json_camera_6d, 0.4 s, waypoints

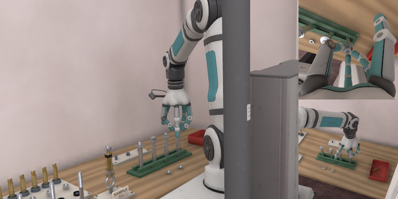R 107 104 1439, 6 98 20, 97 -10 22, 23, tips 0 -20 146, 91 -29 145, 11 15 146, -13 16 146, -91 -29 145. Camera 1337, -5 -98 -20
{"arm": {"position": [0.107, 0.104, 1.439], "rotation": [-0.236, -0.186, 0.954, 0.970, -0.102, 0.220], "gripper": 0.023, "thumb": [0.000, -0.020, 0.146], "index": [0.091, -0.029, 0.145], "middle": [0.011, 0.015, 0.146], "ring": [-0.013, 0.016, 0.146], "little": [-0.091, -0.029, 0.145]}}

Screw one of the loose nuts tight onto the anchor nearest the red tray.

{"arm": {"position": [0.107, 0.104, 1.439], "rotation": [-0.893, -0.044, 0.448, 0.447, -0.211, 0.869], "gripper": 0.026, "thumb": [0.000, -0.022, 0.146], "index": [0.112, -0.037, 0.131], "middle": [0.012, 0.017, 0.147], "ring": [-0.013, 0.017, 0.147], "little": [-0.111, -0.036, 0.131]}}
